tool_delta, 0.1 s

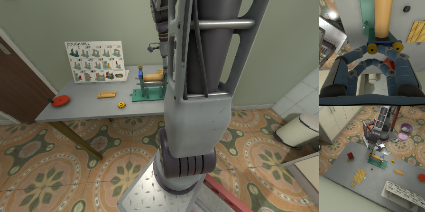R 55 287 541, 18 98 1, -6 0 100, 18, tips 19 -16 146, 18 19 146, -18 4 145, -18 -5 145. Base. Head -51 47. Camera 480, 0 73 68, 100 0 0

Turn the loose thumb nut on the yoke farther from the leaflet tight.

R503493500510501558485t500531481i500456471m500458466r500541466 B500500500 E501500
